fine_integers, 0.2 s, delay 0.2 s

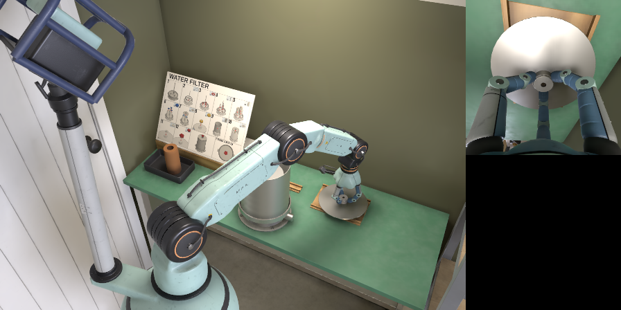R 529 -375 39, 0 0 -100, 83 -55 0, 27, tips 0 -21 145, 19 11 146, -19 11 146. Base. Camera -605 -400 1203, 70 28 -65, 33 -94 -5
52860,-37541,3948,-27660,-14869,-61,2741,0,-2148,14537,1889,1116,14572,-1854,1124,14584,0,0,0

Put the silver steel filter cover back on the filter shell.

52851,-37405,8964,-27664,-14873,-69,1267,0,265,13186,-1153,-677,12421,1167,-674,12353,-19,16,-2
